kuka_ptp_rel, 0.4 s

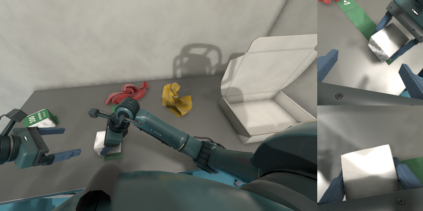R joints 29 4 -45 101 -140 86 -24, 410 91 847, 10 55 -83, 98 -18 0, 74. L joints 6 41 -2 128 -109 81 -26, 403 188 927, 35 -61 -71, -87 -50 0, 110. Torso joints 386. Base. Camera 105 -27 1315, 65 -23 -72, -33 -94 0

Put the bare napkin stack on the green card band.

R: PTP_REL {A1 -0.35, A2 0.39, A3 0.11, A4 0.23, A5 0.01, A6 -0.43, A7 -0.24}
R: GRIP(70.6)
